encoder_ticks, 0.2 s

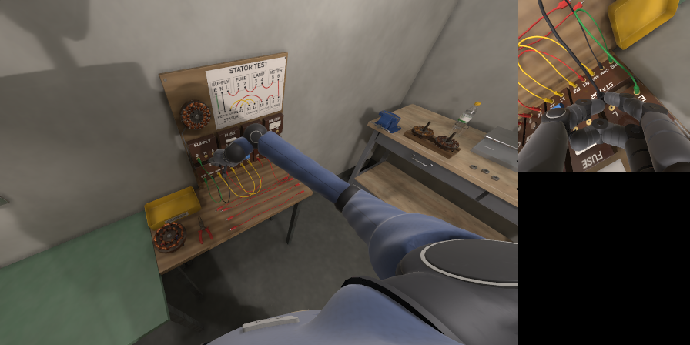R joints 40 30 -39 113 -72 -62 57, 844 -85 303, 68 18 -71, 24 86 45, 0, tips 0 -10 173, 15 9 173, -15 -25 120. Torso joints 934. Base. Head -20 45. Camera 134 -34 931, 66 -23 -72, -34 -94 0
2499,2390,1604,3328,1225,1346,2692,0,0,-10,173,15,9,173,-15,-25,120,934,0,0,2048,1825,2564

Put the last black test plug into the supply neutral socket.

2510,2375,1595,3279,1304,1374,2601,0,0,8,162,15,-10,162,-15,-25,120,933,0,0,2048,1825,2564
